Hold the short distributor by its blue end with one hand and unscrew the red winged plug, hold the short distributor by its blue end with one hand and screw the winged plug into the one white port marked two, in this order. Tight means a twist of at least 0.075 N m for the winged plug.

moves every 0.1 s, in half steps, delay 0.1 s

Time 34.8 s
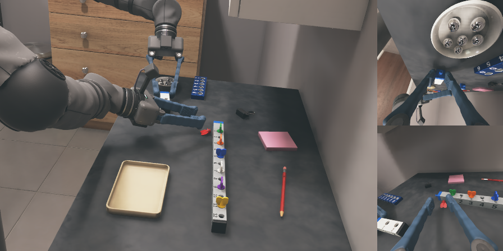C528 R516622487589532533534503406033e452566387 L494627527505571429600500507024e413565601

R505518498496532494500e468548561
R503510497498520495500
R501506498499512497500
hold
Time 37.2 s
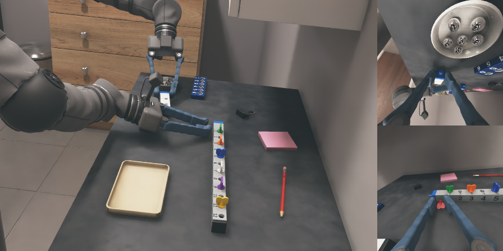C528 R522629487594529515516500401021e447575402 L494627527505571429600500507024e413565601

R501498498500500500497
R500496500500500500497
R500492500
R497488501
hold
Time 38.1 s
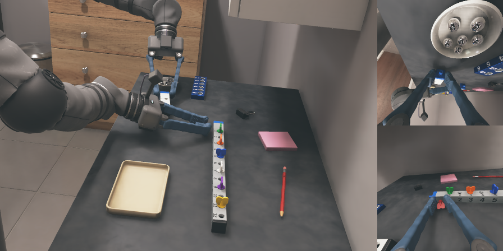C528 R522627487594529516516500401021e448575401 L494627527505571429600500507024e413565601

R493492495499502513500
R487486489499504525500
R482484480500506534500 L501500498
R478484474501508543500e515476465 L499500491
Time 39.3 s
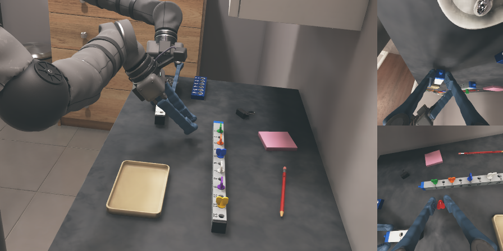C528 R511622476562578509504508400021e452567389 L492627513500571429600500500024e418569596

R464494465498508551500 L490498419500512500500
R465494463500508551500 L490498419500512500500
R464494465500508549500 L490500419498512499500
R463494467500508549500 L491500417498512499500
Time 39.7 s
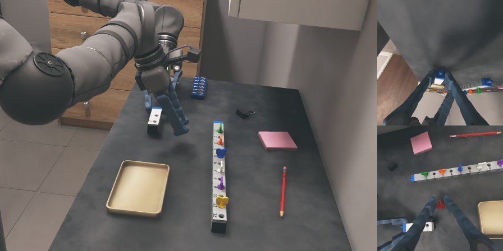C528 R506621470539592507498508400021e454563387 L490627500495571430600500493024e422573591

R463494467499508549500 L490500419500512500500
R462496466498508551500 L491500417500512500500
R461496468498508551500 L491500422500512500500
R460498470500508551500 L493502429500512500500
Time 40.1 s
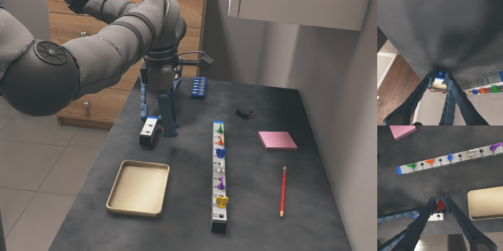C528 R499620465513599506492507401021e456559385 L488627487491571430599500487024e427577584

R458498471500506549500 L493502440500510500500
R457500473500506549500 L494508455500508500500
R456502475500508549500 L496510471
R458508480499508549500 L498510484
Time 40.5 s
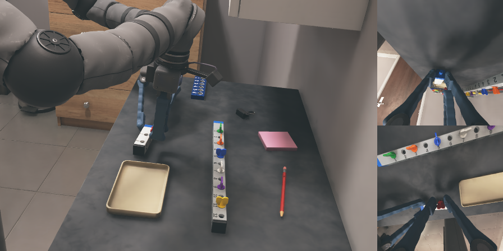C528 R492620460483598507486504401021e459555385 L487628477486571431598500481024e433580576

R461512483500508545500
R472514489498506538500
R481514495500504528500
R490510498500502517500
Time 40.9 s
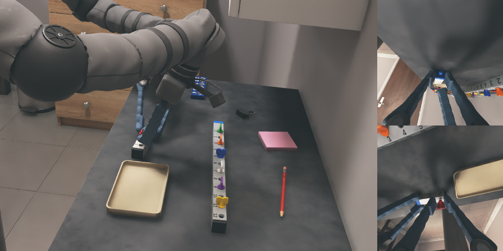C528 R487622458463593508481501402021e459554387 L487629476486571431598500481024e433581576

hold
hold
hold
hold
R501504503
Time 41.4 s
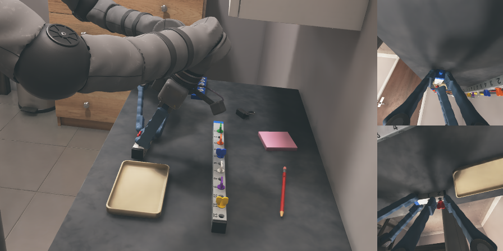C528 R486623458458590508481500402021e460554389 L487629476486571431598500481024e433581576

R501506503
R501508503
R500508500
R500508500
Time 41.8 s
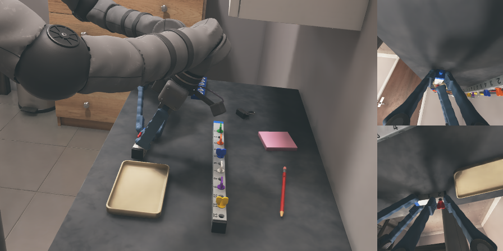C528 R486624458458590508481500402021e460555390 L487629476486571431598500481024e433581576

R500508500
hold
L501500498500500500500
hold
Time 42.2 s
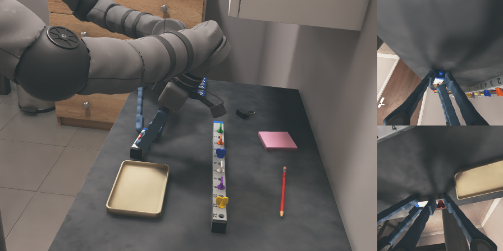C528 R486625458458590508481500402021e459555390 L487629476486571431598500480024e433581576

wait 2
R502502501
R503502499500500500510
hold
R503502499
hold
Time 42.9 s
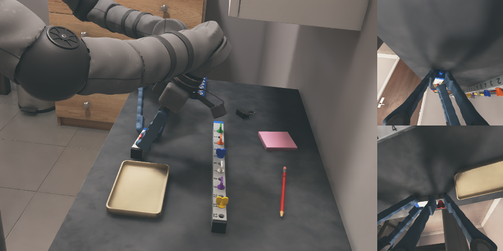C528 R486625458458590508481500402021e459555390 L487629476486571431598500480024e433581576

hold
hold
hold
R500498500498500495500
R500496500498500489500
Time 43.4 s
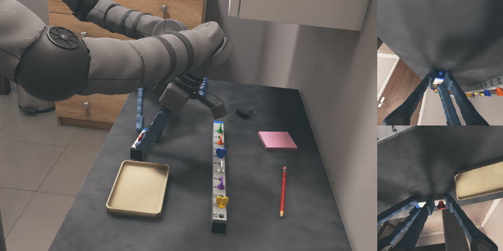C528 R487625458458590508481500402031e459555390 L487629476486571431598500480024e433581576

R500494500496500477500
R497492501494500470500
R493494502493500463500
R493494502493500461500
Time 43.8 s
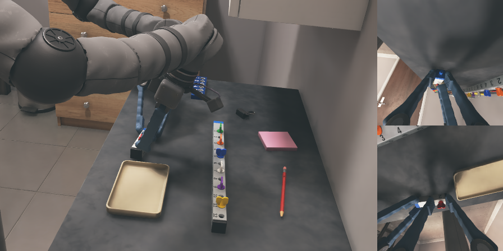C528 R486624458467594506481500402031e459555387 L487629476486571431598500480024e433581576

R490496503493500461500
R490498503495502464500
R490498503495502468500
R493498502497500475500
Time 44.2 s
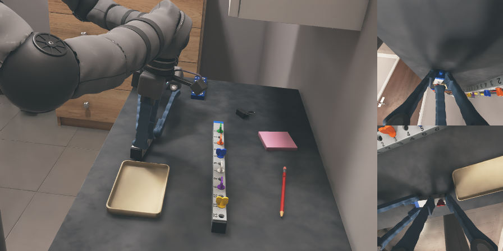C528 R485623458489599502481500402031e457556382 L487629476486571431598500480024e433581576

R496498500498500484500
hold
hold
hold
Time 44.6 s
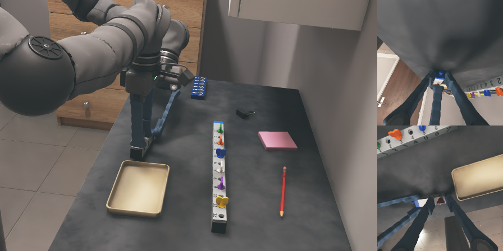C528 R484623459500600500480500402031e456556380 L487629476486571431598500480024e433581576

hold
R498502499499486502497
R496502499497470501500
R496502499497454501500
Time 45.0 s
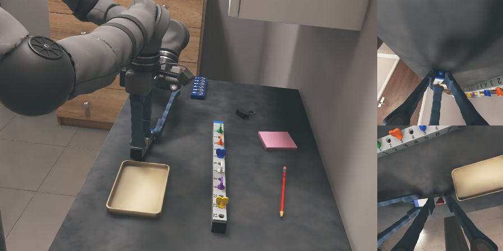C528 R484623458500600500483500401031e456556380 L487629476486571431598500480024e433581576

R498500499500440500500
R499500502500414500500
R500500500499386502500e490518503
R500500500499364502500
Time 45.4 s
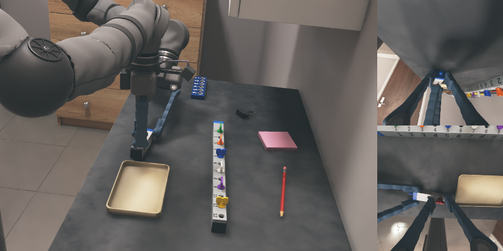C528 R484623458500600499520499402028e456557380 L487629476486571431598500480024e433581576

R500500500499354502500
R500500500501352503500
R500500500501358503500
R500498500502398501500
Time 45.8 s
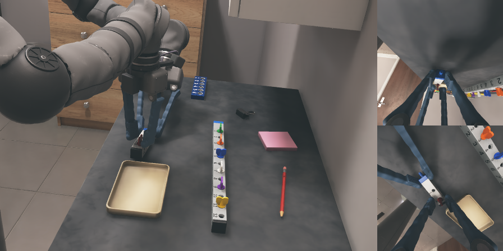C528 R484623458499600499584500446028e455559381 L487629476486571431598500480024e433581576

R500500500500442500500
hold
R500500500500494500472
R500500500500498500500
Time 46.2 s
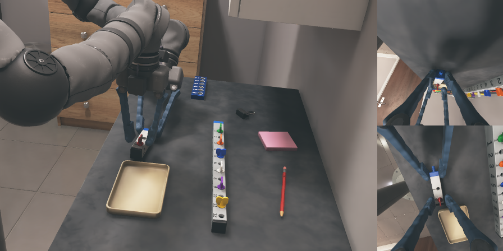C528 R484623458500600499598500479028e454560381 L487629476486571431598500480024e433581576

hold
hold
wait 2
R500500500500504500500
R500500500500526500500
